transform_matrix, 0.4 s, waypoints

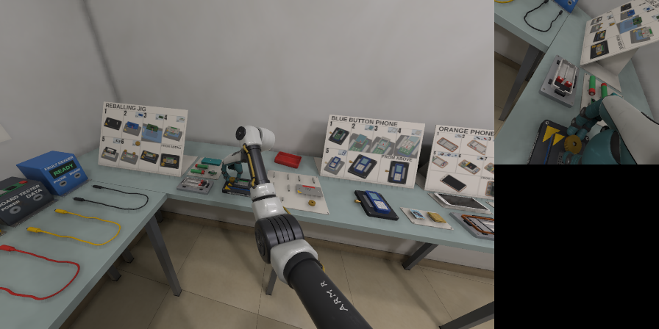R 708 -163 40, 0 0 -100, 64 76 0, 21, tips 15 28 125, 24 63 126, 6 65 125, -10 40 66, -21 39 60. Base. Camera 171 -32 461, 80 -29 -53, -31 -95 5
matrix: -0.765 0.645 0.003 0.708 0.645 0.765 0.003 -0.163 -0.001 0.005 -1.000 0.040; gripper: 0.021; thumb: 0.015 0.028 0.125; index: 0.024 0.063 0.126; middle: 0.006 0.065 0.125; ring: -0.010 0.040 0.066; little: -0.021 0.039 0.060
base: 0.000 0.000 0.000

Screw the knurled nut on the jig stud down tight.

matrix: -0.765 0.645 0.003 0.708 0.645 0.765 0.003 -0.163 0.000 0.004 -1.000 0.040; gripper: 0.002; thumb: 0.018 0.058 0.114; index: 0.022 0.048 0.121; middle: 0.005 0.052 0.120; ring: -0.010 0.040 0.063; little: -0.021 0.039 0.057
